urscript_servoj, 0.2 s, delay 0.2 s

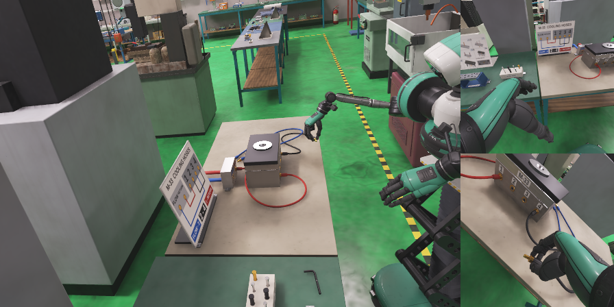R joints -26 54 47 101 74 -71 -14, 375 -556 73, -3 8 -100, 100 -2 -3, 10, tips 15 34 124, 24 58 126, 6 59 125, -10 40 59, -21 40 54. L joints 64 114 -47 137 116 -44 33, 369 251 261, -1 -51 -86, -100 3 -1, 96, tips 15 12 123, 21 -106 124, 4 -106 125, -13 -107 122, -28 -104 102. Torso joints 273. Base. Camera 868 1049 880, -3 -89 -45, -98 10 -14
servoj([-0.4503, 0.9446, 0.8221, 1.7628, 1.2933, -1.2420, -0.2428]) # right
rq_move(228) # right
set_thumb([0.015, 0.034, 0.124]) # right
set_index([0.024, 0.058, 0.126]) # right
set_middle([0.006, 0.059, 0.125]) # right
set_ring([-0.010, 0.040, 0.059]) # right
set_little([-0.021, 0.040, 0.054]) # right
servoj([1.1155, 1.9824, -0.8274, 2.3948, 2.0266, -0.7604, 0.5777]) # left
rq_move(0) # left
set_thumb([0.015, 0.012, 0.123]) # left
set_index([0.021, -0.106, 0.124]) # left
set_middle([0.004, -0.106, 0.125]) # left
set_ring([-0.013, -0.107, 0.122]) # left
set_little([-0.028, -0.104, 0.102]) # left
set_torso([0.273])
set_base([0.000, 0.000, 0.0000])

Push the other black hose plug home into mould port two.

servoj([-0.4311, 1.0172, 0.7636, 1.9305, 1.0801, -1.3143, 0.3090]) # right
rq_move(255) # right
set_thumb([0.018, 0.058, 0.114]) # right
set_index([0.022, 0.045, 0.120]) # right
set_middle([0.005, 0.048, 0.120]) # right
set_ring([-0.010, 0.041, 0.057]) # right
set_little([-0.021, 0.041, 0.051]) # right
servoj([1.1159, 1.9830, -0.8283, 2.3948, 2.0275, -0.7599, 0.5766]) # left
